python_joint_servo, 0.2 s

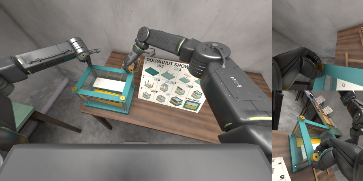R joints 84 9 -97 53 127 -73 -83, 547 30 212, -1 0 -100, -47 88 0, 23, tips 13 21 104, 20 57 105, 5 57 105, -8 34 55, -18 33 50. L joints 81 51 -93 94 46 -74 84, 602 293 211, 0 0 -100, -85 -53 0, 21, tips 13 -22 104, 20 -54 106, 5 -56 105, -8 -34 55, -18 -33 50. Torso joints 794. Base. Head 0 58. Camera 124 1 669, 52 0 -85, 0 -100 0
right.servo_j([1.468, 0.160, -1.691, 0.929, 2.224, -1.266, -1.443])
right.gripper.move(0.023)
right.move_thumb(0.013, 0.021, 0.104)
right.move_index(0.020, 0.057, 0.105)
right.move_middle(0.005, 0.057, 0.105)
right.move_ring(-0.008, 0.034, 0.055)
right.move_little(-0.018, 0.033, 0.050)
left.servo_j([1.421, 0.891, -1.628, 1.648, 0.806, -1.287, 1.474])
left.gripper.move(0.021)
left.move_thumb(0.013, -0.022, 0.104)
left.move_index(0.020, -0.054, 0.106)
left.move_middle(0.005, -0.056, 0.105)
left.move_ring(-0.008, -0.034, 0.055)
left.move_little(-0.018, -0.033, 0.050)
torso.move(0.794)
base.move(0.000, 0.000, 0.000)
head.move(0.000, 1.018)

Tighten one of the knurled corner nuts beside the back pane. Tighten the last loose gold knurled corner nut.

right.servo_j([1.489, 0.248, -1.727, 1.101, 2.188, -1.072, -1.209])
right.gripper.move(0.017)
right.move_thumb(0.013, 0.024, 0.104)
right.move_index(0.020, 0.053, 0.105)
right.move_middle(0.005, 0.053, 0.105)
left.servo_j([1.421, 0.946, -1.634, 1.666, 0.840, -1.130, 1.265])
left.gripper.move(0.005)
left.move_thumb(0.013, -0.024, 0.104)
left.move_index(0.020, -0.052, 0.105)
left.move_middle(0.005, -0.055, 0.104)
left.move_little(-0.018, -0.033, 0.049)
torso.move(0.796)
